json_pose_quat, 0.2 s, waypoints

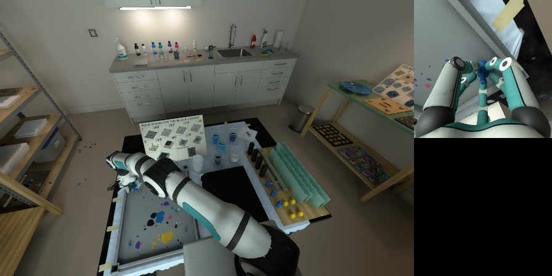R 589 490 49, 0 0 -100, 99 -14 0, 26, tips 0 -21 146, 20 -7 146, 12 17 146, -13 17 146, -20 -7 146. Base. Camera 23 172 914, 70 -16 -70, -23 -97 0
{"arm": {"position": [0.589, 0.490, 0.049], "rotation": [0.001, 0.756, 0.654, 0.000], "gripper": 0.026, "thumb": [0.000, -0.021, 0.146], "index": [0.020, -0.007, 0.146], "middle": [0.012, 0.017, 0.146], "ring": [-0.013, 0.017, 0.146], "little": [-0.020, -0.007, 0.146]}, "base": [0.000, 0.000, 0.000]}

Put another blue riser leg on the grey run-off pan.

{"arm": {"position": [0.588, 0.485, 0.082], "gripper": 0.039, "thumb": [0.000, -0.029, 0.147], "index": [0.027, -0.009, 0.147], "middle": [0.017, 0.023, 0.147], "ring": [-0.017, 0.023, 0.147], "little": [-0.027, -0.009, 0.147]}}
